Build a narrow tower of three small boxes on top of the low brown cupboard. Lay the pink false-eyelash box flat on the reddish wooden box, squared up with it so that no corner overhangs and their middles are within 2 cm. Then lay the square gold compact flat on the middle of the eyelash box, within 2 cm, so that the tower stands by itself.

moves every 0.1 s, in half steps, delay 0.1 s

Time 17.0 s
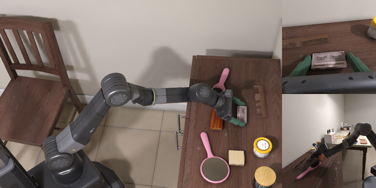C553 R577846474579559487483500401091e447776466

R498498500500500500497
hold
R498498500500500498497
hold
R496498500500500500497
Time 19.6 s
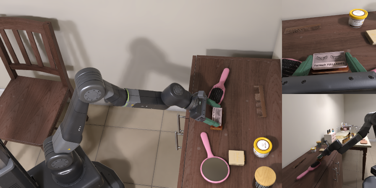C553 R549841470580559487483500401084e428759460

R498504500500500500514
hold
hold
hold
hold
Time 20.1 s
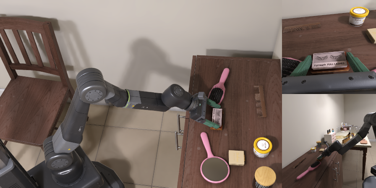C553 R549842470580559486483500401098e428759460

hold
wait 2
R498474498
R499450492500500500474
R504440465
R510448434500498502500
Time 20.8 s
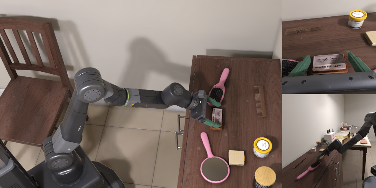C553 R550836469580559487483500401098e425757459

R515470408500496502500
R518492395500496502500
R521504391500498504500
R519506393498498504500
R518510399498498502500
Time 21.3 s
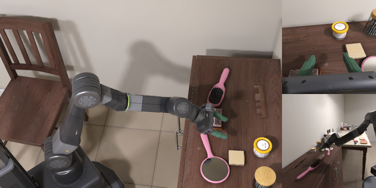C553 R554831446578561489486501401072e425756451

R515514408
R511516426
R506518449500500500500
R503510475
R499502492
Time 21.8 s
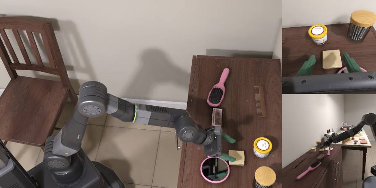C553 R558836424578562490487500401072e431759444

hold
hold
R510512499
R522528497
R522536497
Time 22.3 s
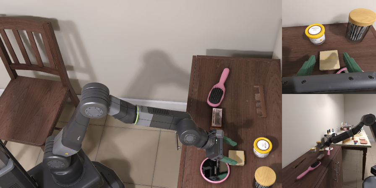C553 R561839423578562490487500401072e434762443

R512532499500500500497
R502526500
R498520500
R498510500500498500497
R498502500
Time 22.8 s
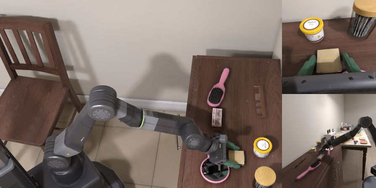C553 R563846422577563490487500401066e438764443

R498496500500500500497
hold
R498498500500500500497
hold
R498498500500500500497
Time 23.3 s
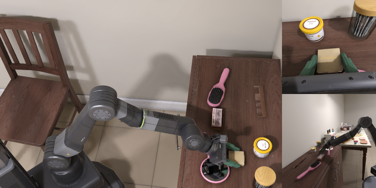C553 R563846422577563491488500401060e438764443

hold
R498496500500500498497
hold
R496498500
hold
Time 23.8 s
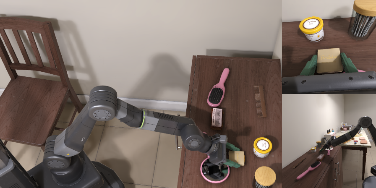C553 R563846422578562490488500401060e438764443

hold
R498478500
R498454502
R494430515
R488422534500502500500
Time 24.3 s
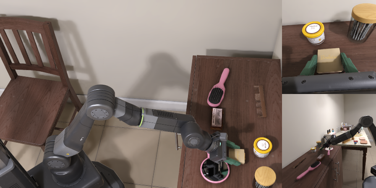C553 R563838423578562491488500401060e435762444

R479438563
R474466586500502500500
R472488598
R470496600500502500500
R468498601500504500500
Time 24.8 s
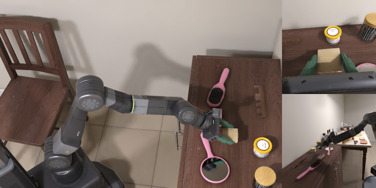C553 R557830442577562489486500401060e428757450

R470498598
R471500592
R474504584
R481512561
R488520536500500500500
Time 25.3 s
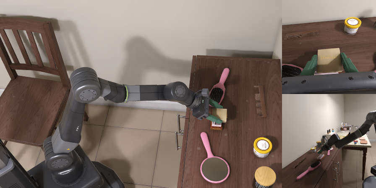C553 R550831467577562487484500401060e423756458

R494514515
R497504504
hold
hold
R498512500
R498524500500502500500
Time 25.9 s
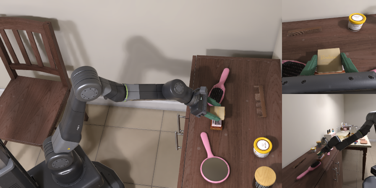C553 R549833470577562487484500401060e424756460

R500524500
R498514500
R498508500
R498502500500500500514
hold
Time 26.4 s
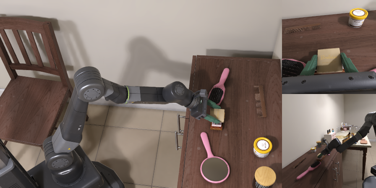C553 R549838470577562487483500401060e426758461

hold
hold
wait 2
R498484498
R496466500500500500536
R486446502
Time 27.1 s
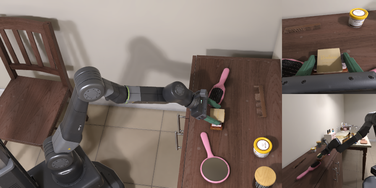C553 R549837470577563487483500401074e425757461

R474436505
R457438507
R445448509
R447460508
R459474507
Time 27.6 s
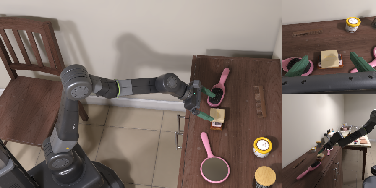C553 R541823471577563487483500401110e414752459

R476486505
hold
hold
hold
hold
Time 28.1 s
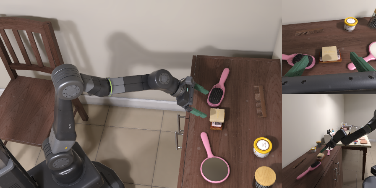C553 R536820472577563487483500401110e409749458

hold
hold
hold
hold
hold
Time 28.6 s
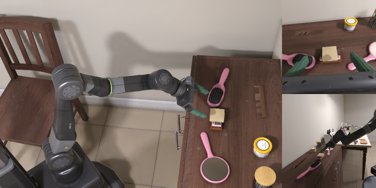C553 R536820472577563487483500401110e409749458

done
